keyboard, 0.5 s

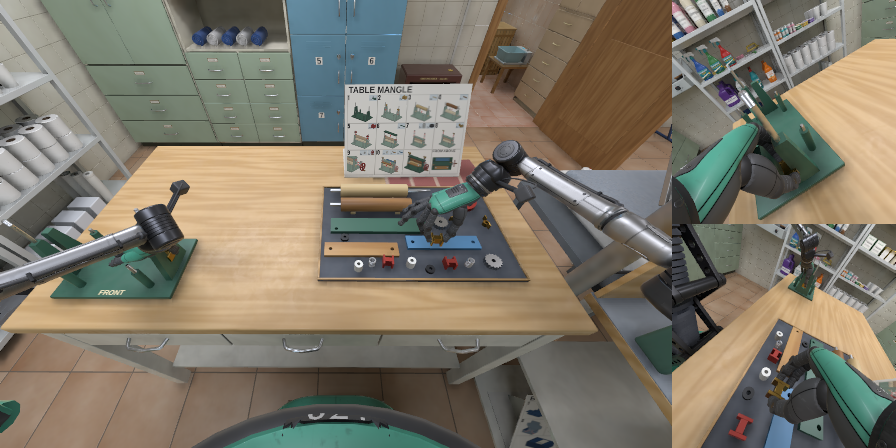R 251 481 382, -2 98 -21, -100 -1 4, 23, tips 21 30 125, 23 68 126, 3 67 124, -15 134 108, -39 124 85. L -419 505 349, -6 97 24, 99 9 -10, 22, tips 21 -29 125, 22 -68 125, 4 -66 124, -16 -134 108, -39 -123 85. Base. Head 0 46. Camera 579, 0 75 66, 100 0 0

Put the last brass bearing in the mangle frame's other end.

R> x15 L> f2 z8 thumb 0 18 3 index 0 -10 2 middle 0 -9 1
